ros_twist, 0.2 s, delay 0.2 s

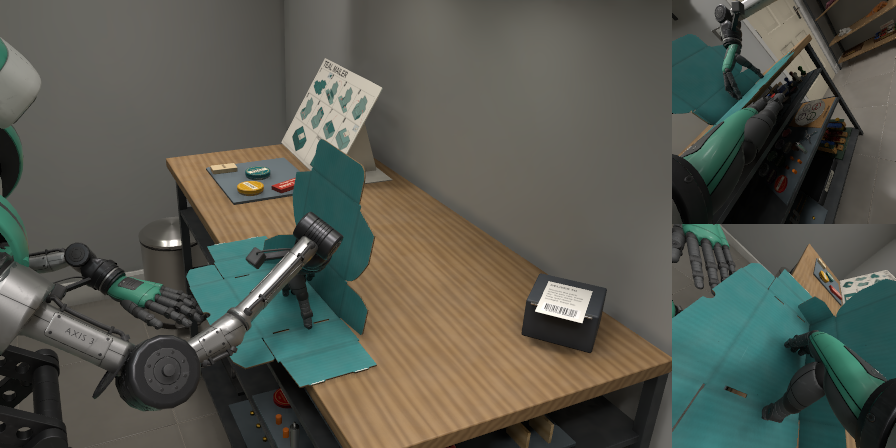R 589 -56 795, 7 2 -100, 5 100 2, 96, tips 15 -10 122, 21 106 124, 4 107 125, -13 107 121, -28 105 102. L 352 89 696, 30 -28 -91, -65 64 -41, 29, tips 56 -104 74, 27 -143 97, 4 -153 102, -18 -144 97, -40 -123 85. Base. Camera 216 -1054 1452, 37 83 -42, 91 -40 1

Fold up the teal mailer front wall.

right_twist: {linear: {x: 0.000, y: 0.000, z: 0.000}, angular: {x: 0.00, y: 0.00, z: 0.00}}
right_gripper: {position: 0.096}
right_thumb: {thumb_x: 0.000, thumb_y: 0.000, thumb_z: 0.000}
right_index: {index_x: 0.000, index_y: 0.000, index_z: 0.000}
right_middle: {middle_x: 0.000, middle_y: 0.000, middle_z: 0.000}
right_ring: {ring_x: 0.000, ring_y: 0.000, ring_z: 0.000}
right_little: {little_x: 0.000, little_y: 0.000, little_z: 0.000}
left_twist: {linear: {x: 0.021, y: -0.004, z: 0.109}, angular: {x: 0.00, y: 0.00, z: 0.00}}
left_gripper: {position: 0.029}
left_thumb: {thumb_x: 0.000, thumb_y: 0.000, thumb_z: 0.000}
left_index: {index_x: 0.000, index_y: 0.000, index_z: 0.000}
left_middle: {middle_x: 0.000, middle_y: 0.000, middle_z: 0.000}
left_ring: {ring_x: 0.000, ring_y: 0.000, ring_z: 0.000}
left_little: {little_x: 0.000, little_y: 0.000, little_z: 0.000}
cmd_vel: {linear: {x: 0.000, y: 0.000}, angular: {z: 0.00}}
